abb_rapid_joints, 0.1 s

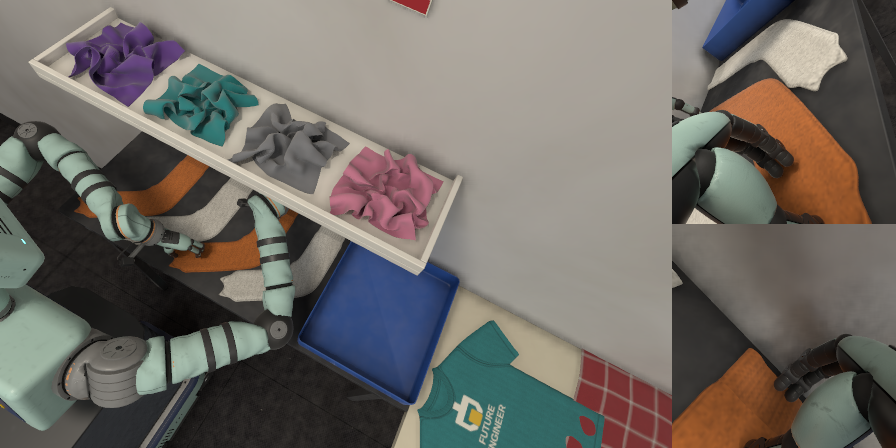R joints 70 60 -32 94 80 -95 68, 672 -270 827, -1 0 -100, 100 -1 -1, 43, tips 13 11 105, 17 67 105, 4 67 105. L joints 112 33 -79 118 81 -74 82, 418 -118 828, 0 0 -100, -55 84 0, 44, tips 13 -11 105, 17 -68 105, 4 -67 105. Torso joints 101. Base. Camera 228 -551 1776, 45 11 -89, 45 -88 12
T_ROB_R: MoveAbsJ [70.0,60.1,-32.0,93.7,80.1,-94.6,67.8], vmax, fine, tool0;
T_ROB_R: g_MoveTo 43.4;
T_ROB_R: Set_thumb [12.8,11.2,104.7];
T_ROB_R: Set_index [17.4,67.1,105.4];
T_ROB_R: Set_middle [3.6,67.3,105.3];
T_ROB_L: MoveAbsJ [111.8,32.7,-79.5,117.7,81.1,-73.5,82.1], vmax, fine, tool0;
T_ROB_L: g_MoveTo 43.6;
T_ROB_L: Set_thumb [12.8,-11.3,104.7];
T_ROB_L: Set_index [17.4,-67.6,105.2];
T_ROB_L: Set_middle [3.6,-67.4,105.3];
Set_torso [101.1];
Set_base [0.0,0.0,0.0];

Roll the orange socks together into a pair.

T_ROB_R: MoveAbsJ [69.3,59.7,-32.2,93.6,79.1,-93.8,67.6], vmax, fine, tool0;
T_ROB_R: g_MoveTo 43.3;
T_ROB_R: Set_thumb [12.7,11.1,104.7];
T_ROB_R: Set_index [17.5,67.2,105.4];
T_ROB_R: Set_middle [3.6,67.1,105.3];
T_ROB_L: MoveAbsJ [110.8,32.3,-80.0,117.6,79.7,-73.3,82.3], vmax, fine, tool0;
T_ROB_L: g_MoveTo 44.0;
T_ROB_L: Set_thumb [12.8,-11.1,104.6];
T_ROB_L: Set_middle [3.6,-68.0,105.3];
Set_base [0.1,0.0,0.0];
